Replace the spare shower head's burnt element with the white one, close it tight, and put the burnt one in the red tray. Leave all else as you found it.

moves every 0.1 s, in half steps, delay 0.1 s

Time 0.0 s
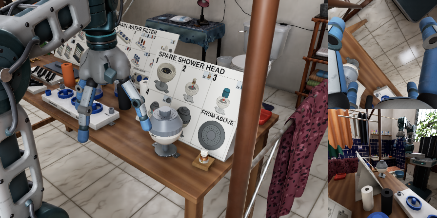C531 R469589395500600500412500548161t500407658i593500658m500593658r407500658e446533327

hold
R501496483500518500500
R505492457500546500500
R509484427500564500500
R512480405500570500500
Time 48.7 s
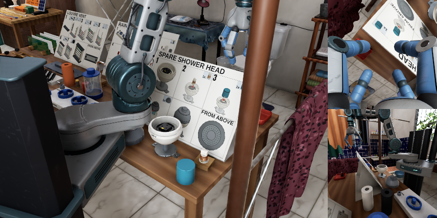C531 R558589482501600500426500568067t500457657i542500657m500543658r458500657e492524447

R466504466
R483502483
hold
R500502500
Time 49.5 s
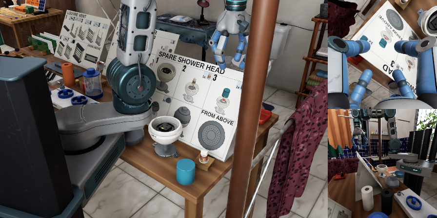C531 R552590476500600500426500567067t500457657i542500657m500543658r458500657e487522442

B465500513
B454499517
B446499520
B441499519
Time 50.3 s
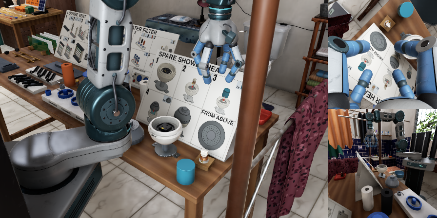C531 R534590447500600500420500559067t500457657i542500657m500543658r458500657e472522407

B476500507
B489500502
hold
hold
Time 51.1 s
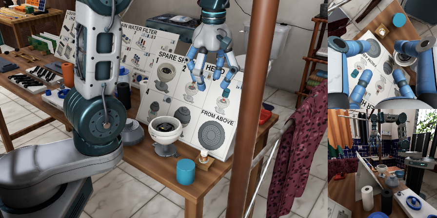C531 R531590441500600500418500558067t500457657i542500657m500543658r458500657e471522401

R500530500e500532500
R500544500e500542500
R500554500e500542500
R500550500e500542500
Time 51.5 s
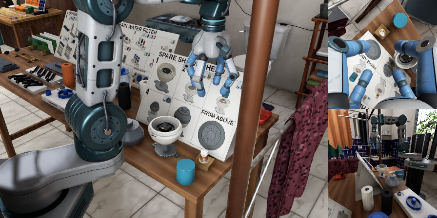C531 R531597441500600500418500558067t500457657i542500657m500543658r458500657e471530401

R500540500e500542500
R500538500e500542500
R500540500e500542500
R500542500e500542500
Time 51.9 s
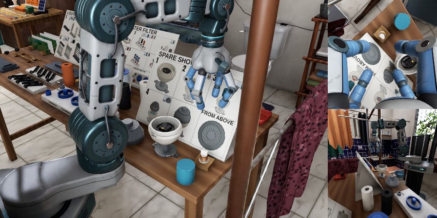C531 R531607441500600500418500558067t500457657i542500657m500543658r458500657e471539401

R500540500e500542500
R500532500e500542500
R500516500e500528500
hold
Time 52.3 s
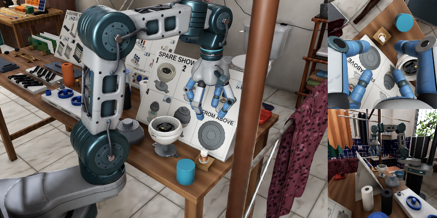C531 R531614441500600500418500558067t500457657i542500657m500543658r458500657e471547401

hold
hold
hold
R499532502
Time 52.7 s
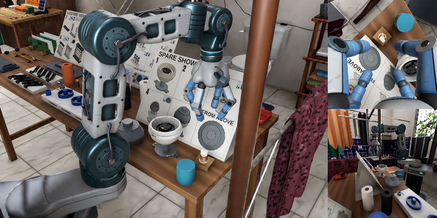C531 R531614441500600500418500558067t500457657i542500657m500543658r458500657e471547401

R499566504500498500500
R499590507500496500500
R499598507500496500500
R499594504501496498500
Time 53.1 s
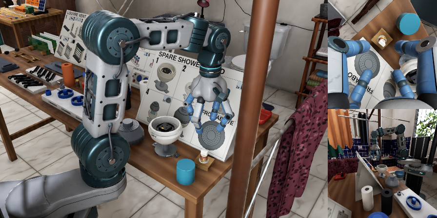C531 R531631442500600499417500556067t500457657i542500657m500543658r458500657e473548403

R499582504501496498500
R499562504501496498500
R500546503
R500524500
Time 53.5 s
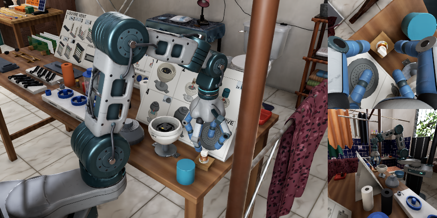C531 R531645443500600500416500554067t500457657i542500657m500543658r458500657e477549406

R500508500
hold
hold
R500520500t500512500i488500500m500488500r512500500
R500540500
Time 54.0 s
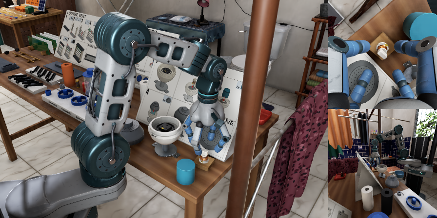C531 R531647443500600500416500554066t500458657i542500657m500542658r458500657e478549406

R500540500t500512500i488500500m500487500r512500500
R500526500t500512500i488500500m500487500r512500500
R500512500t500512500i488500500m500487500r512500500
Rt500513500i488500500m500487500r512500500
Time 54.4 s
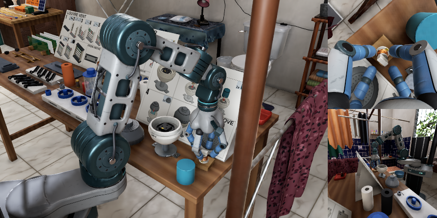C531 R531654443500600500416500554032t500475658i526500658m500526658r474500658e480550408

Rt500503499i495500498m500495498r505500498
Rt500512494i482500491m500482490r518500491
Rt500521487i470500480m500467478r531500480
Rt500528481i464500472m500460469r537500472
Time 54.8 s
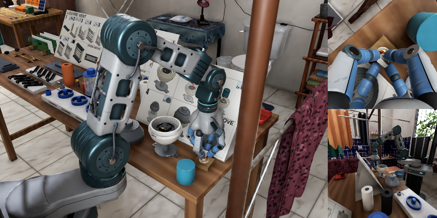C531 R531654443500600500416500554018t500482657i516500655m500518657r484500655e480550408

Ri468500475r530500476
Ri469500476m500461470
R500498500t500526483
R500490500
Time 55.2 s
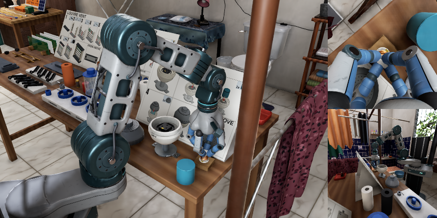C531 R531654443500600500416500554015t500483656i512500653m500517656r489500653e480550408

R500480500
R500464500
R500448500
R500426500500504500500
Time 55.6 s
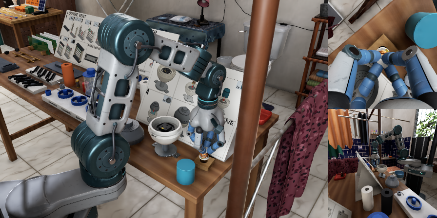C531 R531648443500600500416500554015t500483656i512500653m500517656r489500653e477549406

R496412502499506502500
R483406511499506502500
R464412522499508502500
R438438537500508500500
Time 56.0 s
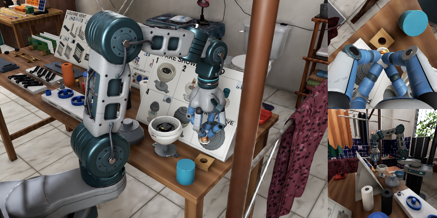C531 R528630444500600500418500557015t500483656i512500653m500517656r489500653e470547403

R418466548500508500500
R408486556499508502500
R410496555499508502500
R420502548500506503500
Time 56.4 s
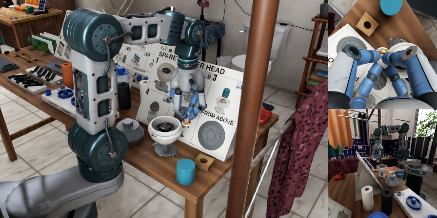C531 R514623453501600500421501562015t500483656i512500653m500517656r489500653e462546404

R434508538500504503500
R458516525
R480524512500502500500
R493518502
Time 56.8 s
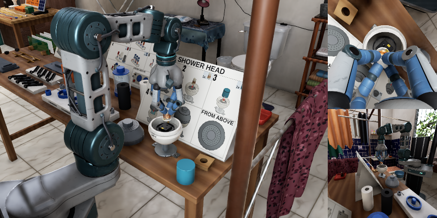C531 R500626461500600500424500564015t500483656i512500653m500517656r489500653e456546406

R499506502
hold
hold
hold
R500504500
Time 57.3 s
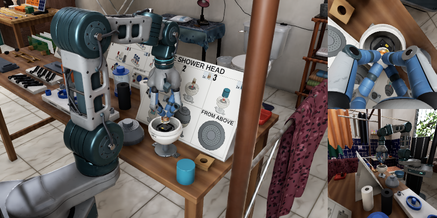C531 R499627462500600500424500565015t500483656i512500653m500517656r489500653e456546406

R500510500
R500512500
R500510500
R500510500
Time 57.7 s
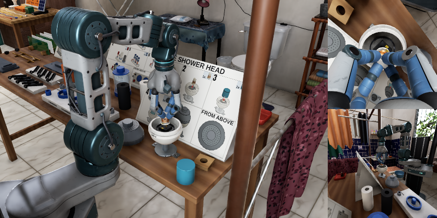C531 R499630462500600500424500565015t500483656i512500653m500517656r489500653e457546406

R500512500
R500512500
R500510500
hold
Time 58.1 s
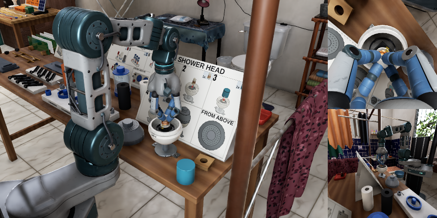C531 R499632462500600500424500565015t500483656i512500653m500517656r489500653e457546407

hold
R500500500
Rt500525484r530499476
hold
R500504500
R500510500
R500514500
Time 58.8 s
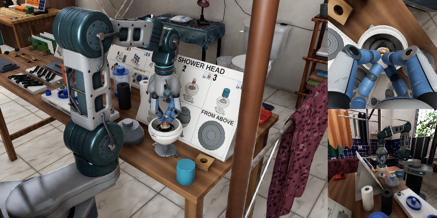C531 R499633462500600500424500565015t500483656i512500653m500517656r490500653e457546407

R500518500
R500520500
R500520500t500526483i468500475
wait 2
R500514500
R500508500
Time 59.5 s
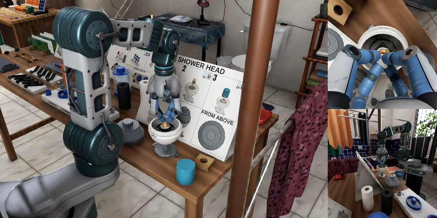C531 R499633462500600500424500565015t500483656i512500653m500517656r489500653e457546407

R500500500
R500496500
R500494500
hold
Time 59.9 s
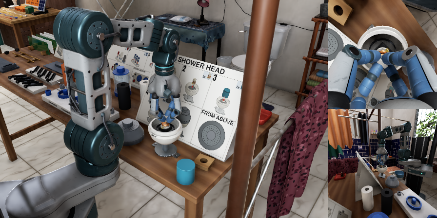C531 R499633462500600500424500565015t500483656i512500653m500517656r489500653e457546407

hold
R500498500t500515492i481500488m500476486r518500488
Rt500501499i498500499m500498499r502500499
Rt500498500i502500500m500502500r498500500
R500496500t500496500i504500500m500504500r496500500
R500476500t500491500i510500501m500509500r489500501
R502454494t500477501i527500502m500523500r473500503
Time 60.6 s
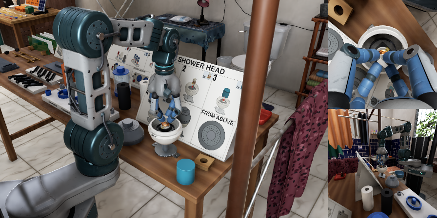C531 R499632462500600500424500565023t500479656i515500654m500521657r486500654e457546407

R513450466t500469501i536500502m500532500r464500503
R527460434t500472501i533500502m500530501r466500503
R539478410t500483500i521500501m500519500r478500501
R542494400
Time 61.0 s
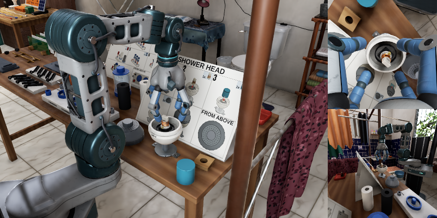C531 R504622450500600500424500565092t500444658i554500657m500555658r447500658e455546398

R544508398r495500500
R541520401i502500500
R535548417
R526574438
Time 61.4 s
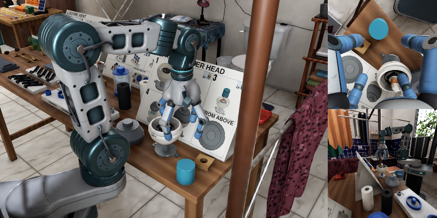C531 R513627430500600500424500565097t500442657i558500657m500558657r442500658e455546390

R514586465
R505584488
R500568500
R497550503
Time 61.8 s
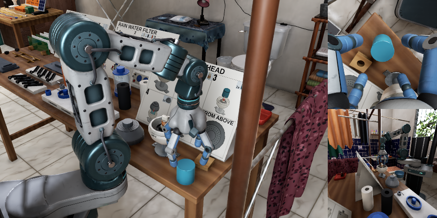C531 R515644425499600500424500565097t500442657i558500657m500558657r442500658e460546391

R499526502
hold
hold
hold
R500522500t500512500i488500500m500488500r512500500
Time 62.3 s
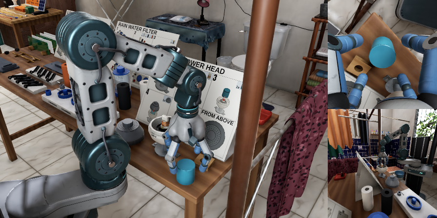C531 R515647425500600500424500565097t500442657i558500657m500558657r442500658e462546392

R502540501
R502540501t500512500i488500500m500488500r512500500
R500526500t500512500i488500500m500488500r513500500
Rt500512500i488500500m500488500r513500500
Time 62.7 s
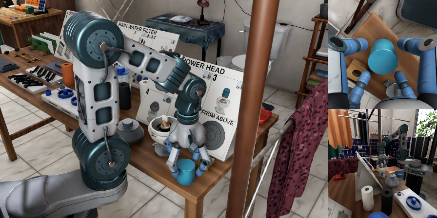C531 R515654425500600500424500565072t500455658i546500658m500546657r454500658e466546395

Rt500511500i488500500m500488500r513500500
R500500500t500504499i494500499m500494499r507500498
Rt500513495i480500493m500480493r520500492
Rt500523489i465500482m500464482r536500481
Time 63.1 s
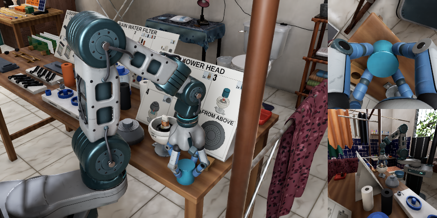C531 R515655425500600500424500565054t500465657i536500658m500537658r464500658e466546395

R500500500500498500500t500529485i457500474m500456474r543500474
Rt500527486i458500475
Rr542500475
R500496500t500526487m500456474
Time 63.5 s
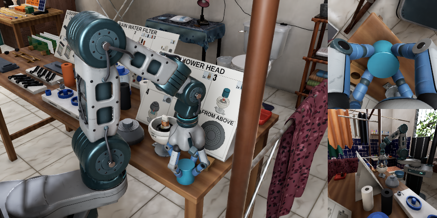C531 R515655425500600500423500564050t500467656i534500657m500536657r466500657e466546395

R500482500
R500462500
R500440500
R500420500
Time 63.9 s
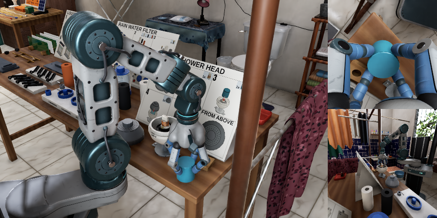C531 R515651425500600500423500564050t500467656i534500657m500536657r466500657e464546394

R500404500
R499394502
R496394515
R487402531
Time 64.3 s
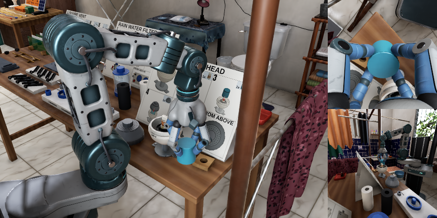C531 R515629425501600500423501564050t500467656i534500657m500536657r466500657e454546388

R474428559
R462456586
R456482602
R457496605
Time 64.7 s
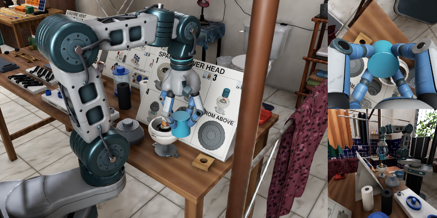C531 R509616439501600500423501564050t500467656i534500657m500536657r466500657e454546394

R458510600502500501500
R460522591
R471544562
R487560531
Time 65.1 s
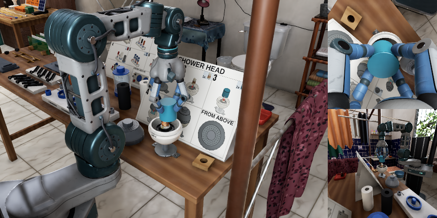C531 R501618457500600500424500564050t500467656i534500657m500536657r466500657e455546402

R498558509
R500542500t500525488i458501475m500456473r542501475
R500522500i458501475r542501475
Ri458501475r542501475
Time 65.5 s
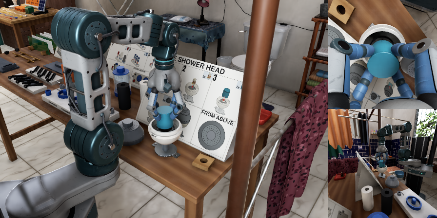C531 R499630462500600500423500564050t500467656i534500657m500536657r466500657e457546406

Ri458501475r542501475
Ri458502475r542502475
Ri458502475r542502475
R501504498i458502475r542502475
R501508498i458502475r542502475
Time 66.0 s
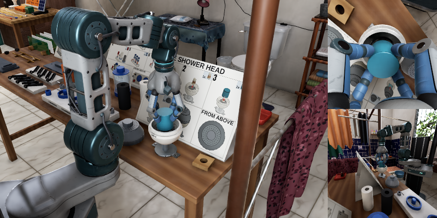C531 R499630462500600500423500564050t500467656i534500657m500536657r466500657e457546406

R501508498i458502475r542502476
R500508500i458502475r542502476
R498508499t500525489i458502475r542502476
R500508500i458502475r542502476
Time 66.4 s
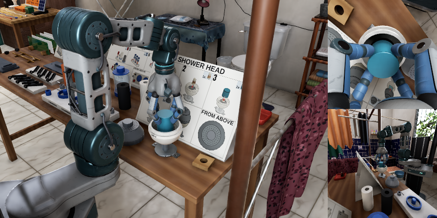C531 R499632461500600500423500564050t500467656i534500657m500536657r466500657e457546406

R500504500i458502475r542502476
Ri458502475r542502476
Ri458502475m500456473r542502476
Ri458502475r542502476
Ri458502475r542502476
R500506500i458502475r542502476
R500510500i458502475r542502476
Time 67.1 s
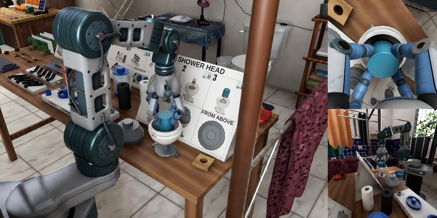C531 R499633461500600500423500564050t500467656i534500657m500536657r466500657e457546407

R500512500i458502475r542502476
R500514500i458502475r542502476
R499516502i458502475r542502475
Ri458502475r542502475
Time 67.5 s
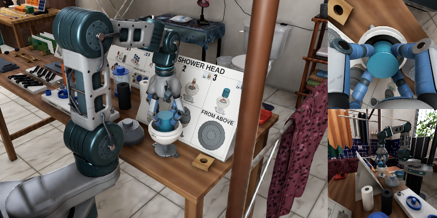C531 R499633461500600501423499564050t500467656i534500657m500536657r466500657e458546407

R499516502t500527487i459500476m500457476
hold
R497512500
R497506500
R497500500
R497498500
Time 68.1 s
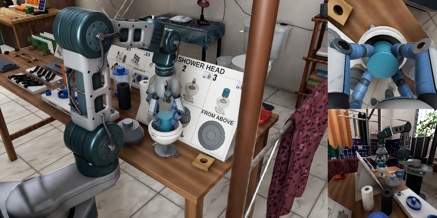C531 R499633461500600501423499564050t500467656i534500657m500536657r466500657e457546407

R497496500
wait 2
R497500500t500514494i477500490m500476490r523500490
Rt500501500i499500500m500500499r499500500
Rt500498500i502500500m500502500r498500500
R499498502t500496500i504500500m500504500r496500500
R499478502t500489500i511500500m500510500r490500500
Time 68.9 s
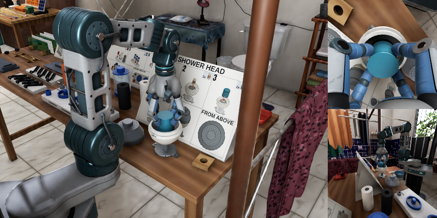C531 R499633461500600500423499564054t500465656i536500657m500538657r463500657e457546407

R495456503t500483501i516500500m500514500r485500500
R472448515500496500500t500488501i512500500m500510500r489500500
R446458533500490500500i506500500
R423476548498482499500
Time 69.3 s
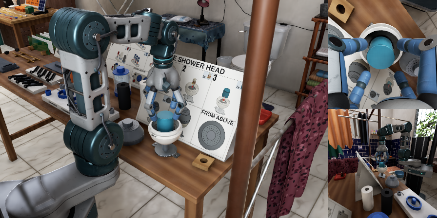C531 R495624464500600501422500563082t500449657i550500657m500550657r450500657e454546405

R412492554500474500500
R408502556499470502500
R410510555499466502500
R417530553500464500500
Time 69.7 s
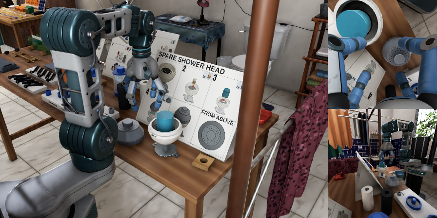C531 R477623475500600500412500547083t500449657i551500657m500551657r449500657e449546410

R427550546502464501500
R451566530502468501500
R478572513502474501500
R495562503502480501500
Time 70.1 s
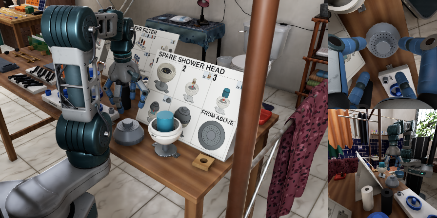C531 R464634483500600500403500524083t500449657i551500657m500551657r449500657e449546417

R500546500500486500500
R501524498
R501508498
hold
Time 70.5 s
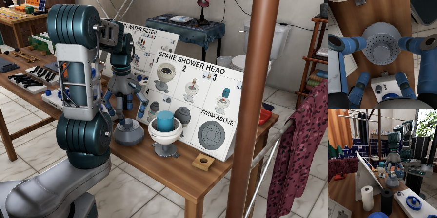C531 R464642483500600499401500515083t500449657i551500657m500551657r449500657e449546420

hold
R503522500t500506500i495500500m500494500r505500500
R504542498t500512500i489500500m500488500r512500500
R504540498t500512500i489500500
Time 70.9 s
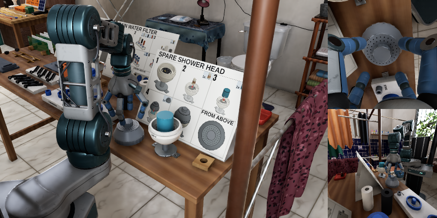C531 R464645483500600500401500515077t500452657i549500657m500548657r451500657e450547422

R503524500t500512500i489500500m500489500r512500500
R501512498t500511500i489500500m500489500r511500500
R500504500t500512500i489500500m500489500r511500500
Rt500512500i489500500m500489500r511500500
